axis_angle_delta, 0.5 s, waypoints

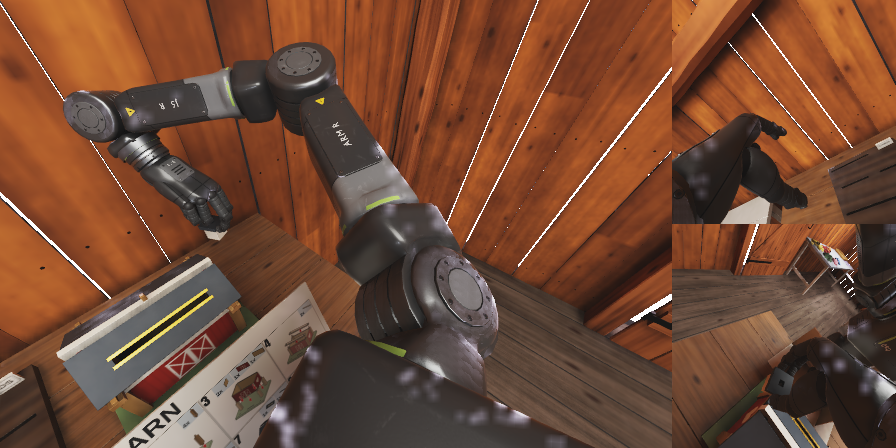R 419 -314 1096, 2 0 -100, -99 -15 -2, 33, tips 14 24 126, 23 72 125, 3 72 124, -10 40 66, -22 39 60. L 407 368 1287, 49 -8 -87, -85 15 -50, 89, tips 15 6 124, 23 -97 127, 7 -99 126, -10 -40 66, -21 -39 60. Base. Head -64 42. Camera 34 -74 1437, 31 -67 -67, -90 -43 1

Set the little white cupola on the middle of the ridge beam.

right position: 2.1 7.3 -0.2; rotation: 0.01 -0.03 1.00 30.9; gripper: 1.8; thumb: 0.0 1.7 -0.4; index: -0.1 -0.7 -0.2; middle: 0.0 -0.8 -0.3; ring: 0.0 0.0 0.0; little: 0.0 0.1 -0.1
left position: 0.0 0.1 0.0; rotation: -0.96 -0.22 -0.20 0.1; gripper: 9.0; thumb: 0.0 0.0 0.0; index: 0.0 -0.4 -0.2; middle: 0.0 -0.1 0.0; ring: 0.0 0.0 0.0; little: 0.0 0.0 0.0
base: 0.0 0.0 0.0
head: 0.2 0.0
